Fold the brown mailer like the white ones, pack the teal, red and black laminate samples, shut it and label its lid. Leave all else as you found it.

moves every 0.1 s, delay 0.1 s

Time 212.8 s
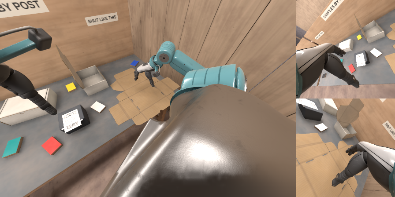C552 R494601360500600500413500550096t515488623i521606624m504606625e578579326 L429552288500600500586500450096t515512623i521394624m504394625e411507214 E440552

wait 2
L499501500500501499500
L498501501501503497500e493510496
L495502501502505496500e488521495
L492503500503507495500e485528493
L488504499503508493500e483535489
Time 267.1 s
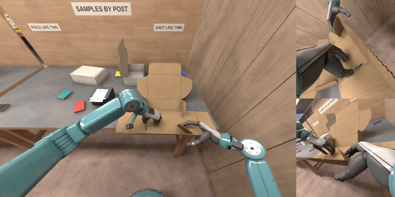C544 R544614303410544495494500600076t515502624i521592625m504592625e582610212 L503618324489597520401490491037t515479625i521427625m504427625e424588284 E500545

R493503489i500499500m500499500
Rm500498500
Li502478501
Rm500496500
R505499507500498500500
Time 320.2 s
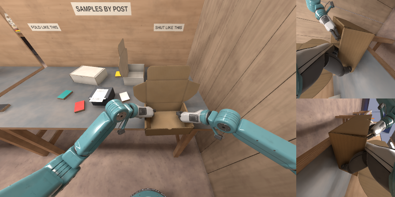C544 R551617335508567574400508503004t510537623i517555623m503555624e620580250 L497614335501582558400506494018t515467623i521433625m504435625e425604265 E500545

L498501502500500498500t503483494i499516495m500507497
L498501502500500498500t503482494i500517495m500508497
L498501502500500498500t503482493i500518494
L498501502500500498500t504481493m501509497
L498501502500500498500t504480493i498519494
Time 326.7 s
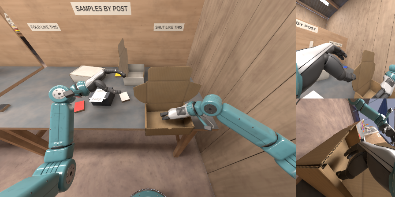C544 R531617329493590543400495493062t515508624i521585625m504585625e610582265 L469566342595532502485550415067t515494624i521412625m504412625e423604263 E500545

R501514500 L509494508490495485500t500503500i500497500m500497500e498503493
R502514501499500500500t503501501 L514496511490495486500t500502500i500498500m500498500e502503496
L526498512493497491500t500502500i500498500m500498500e504501502
Rt505502501 L539500510e504498507
L547501508e504496510
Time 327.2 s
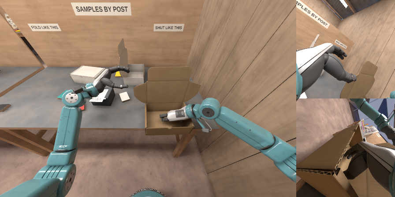C544 R531619330493589545400495494063t512507624i520585625m504585625e610583265 L477562347599509507503537407072t515497624i521409625m504409625e424606261 E500545

Rt506502501i502501501 L549501504500499500500t500501500e505496510
Rt507502501 L544501500502499500500e507498507
L536501497506498501500e505499504
Rt508502501 L522502497512497502500e496498502
Ri502502500 L509503498516496503500e491499499
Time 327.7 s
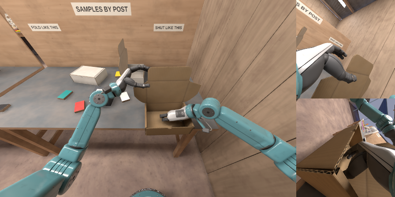C544 R531619330493589545400495494062t513507624i521585626m504585625e610583265 L500562348599509508504540409074t515498624i521409625m504409625e426604265 E500545

Rt508502501 L502503499518496503500e494500497
Rt509502501i502502500 L501503499518496503500
L502503499519496503500
Rt509502500 L502503499519497503500
L502503500519497503500e524508493
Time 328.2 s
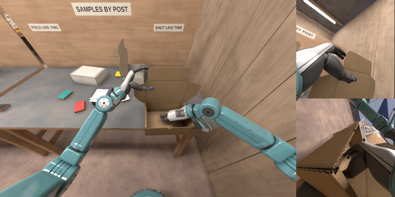C544 R531619330493589545400496494062t513508625i521585625m504585625e610583265 L503563346598509519507568427074t515498624i521409625m504409625e427605263 E500545

Rt509502500 L502503500519497503500
L501503500519496504500e516503497
Rt510503500 L501503500519496504500e512501499
L501504500519497504500e508500502
L502504499519498503500e507499503
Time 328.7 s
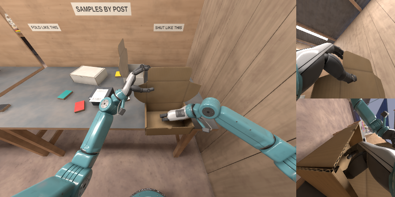C544 R531619330493589545400495494062t514508624i521586625m504585625e610583265 L503564345596507528506589455074t515498624i521409625m504409625e437608261 E500545

Rt510503501 L502503499519498504500e503497506
Rt511503501 L502503499519498505500
Ri501501500 L502503498518500505500e502495508
L503503497518501506500
L503504496519502506500t496500500
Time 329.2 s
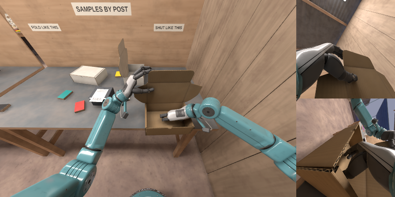C544 R531619330493589545400495493062t514508624i522586625m504585625e610583265 L504565344595503532501599489075t518498624i521408625m504409625e440607264 E500545

L504504496519503507500t493500500i501501501
L505506496518503508500t491501500
Rt512503500 L506508497518503509500t488501499i502503501
L506511497518503510500t487502499
Ri500501500 L507513498518502512500t486504499i503505501
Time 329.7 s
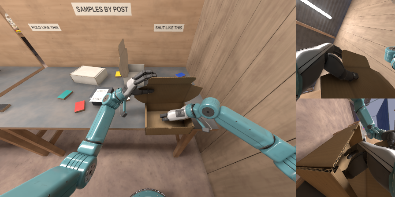C544 R531619330493589545400496494063t514508624i521586625m504585625e610583265 L504566340596504527490597521073t522495625i520406625m504409625e440603269 E500545

L507516498518502513500t487507499e484490514
Rt512503501 L506520499516501512500t488508499e481491511
L504531502507498510500t490509498
L504539504499496508500t492510498
Rt513503501 L504531504497497506500t494511498
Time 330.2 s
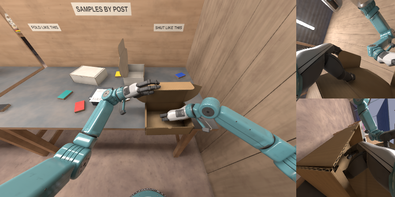C544 R531619330494589545400496493062t514508624i521586625m504585625e610583265 L507574337595514527475586545070t512493625i521408626m504409625e434600274 E500545

Ri501500501 Lt496510498i502505500
Rt513503500 Lt498509498
Lt502504499i500502500
Rt507501500 Lt504496501i499502500m500502500
Rt503504500i500496500m500499500 Lt504490502i499504501m500503501
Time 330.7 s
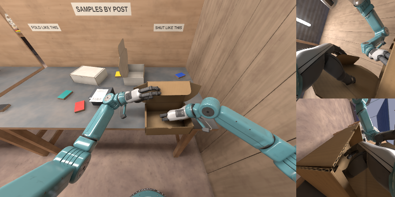C544 R531619330493589545400496493062t514508625i521586626m504585625e610583265 L507581338594518528471586542078t511500623i522408625m504408625e434601272 E500545

Rt502508500i500494500m500498500 L495492502501500502500t503491501m500503500
Rt502507500i500495500 L488476500503501503500t502501500i499501500m500501500e483493507
Rt503506500i501496500 L476473499503501503500e473491506
Rt503504500i501497500m500501500 L477486499502501502500
Rt503503500i501498500 Li500501500
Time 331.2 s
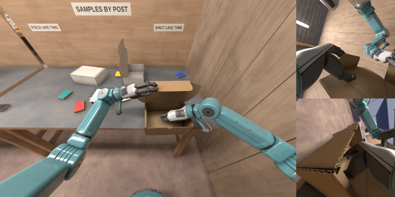C544 R531619330493589545400495494061t512508624i520585626m504583625e610583265 L502573337594520528468583546072t515495625i521408625m504409625e427599274 E500545

Ri501499500
Rt503503501
R500501502500500500500 L500501502i501502500
hold
Li501503500
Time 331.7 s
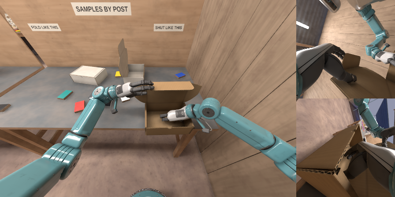C544 R531619330493589545400496494062t512508624i520585625m504584625e610583265 L499572336594521528468583546075t515498624i521407625m504409625e425598273 E500545

hold
hold
R501509500498499501500t502501500 L491500500i500503501
R503515499m500501500 L480498498500500501500
R503516500498500500500i500501500 L465498499
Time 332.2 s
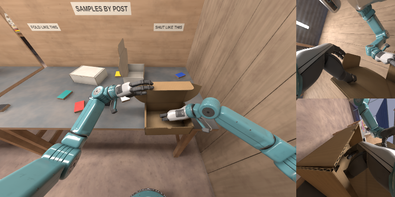C544 R531619330493589545400495494060t512509624i521584625m504584625e610583265 L498572336594521528468583546074t515498624i521408625m504409625e424598273 E500545

Rt504500500 L454499500500500501500t500499500i500501500
L453500503499499502500m500501500
L460501505498499503500t500497500i500501499m500503500e475492497
L471502506497498505500t500496500i500501500m500502500
L480503506495497507500t501488500i500506500m500504500
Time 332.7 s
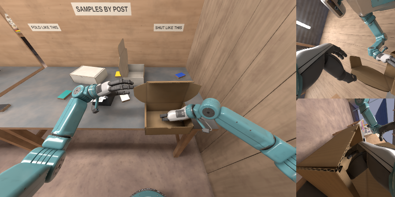C544 R531619330492589545400494494061t510509623i519585625m504585625e610583265 L476571336593524529464582545072t515497624i521410625m504409625e412596271 E500545

L484505506492497509500t500496500i500504500m500504500
L486507506490496511500t500493500i500507500
L487507507490496512500t499500500i500501500
L489508508490496513500t500497500i500505500m500505500
L491509509490495513500i500503500
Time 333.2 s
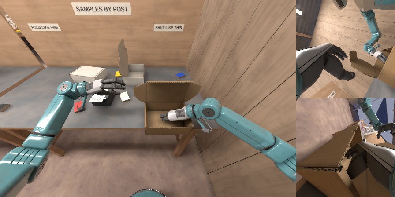C544 R531619330492589545400494494061t510509623i519585625m504585625e611583265 L466574339585544530448579531057t515488624i521417625m504414625e402591269 E500545

L493510509490495512500t500496500i500505500m500505500
L496510511491496511500i500504500m500505500
L498511513492497509500t500495500i500504500m500502500
L501513515492497509500t501484497i500511498m500505499
L504515518493496509500t500497500i500504500m500504500
